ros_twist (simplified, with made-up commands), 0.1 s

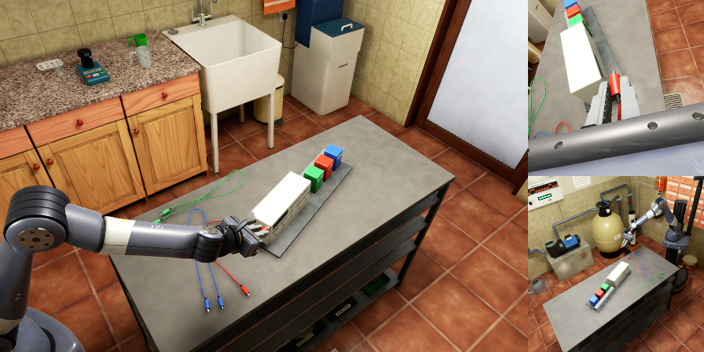R 563 -429 1088, 79 -27 -55, -35 -93 -6, 14. Base. Camera -49 -695 1929, 67 29 -69, 41 -91 2

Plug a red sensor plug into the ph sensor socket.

twist: {linear: {x: 0.004, y: -0.001, z: 0.059}, angular: {x: -0.12, y: 0.04, z: 0.44}}
gripper: {position: 0.000}
cmd_vel: {linear: {x: 0.000, y: 0.000}, angular: {z: 0.00}}
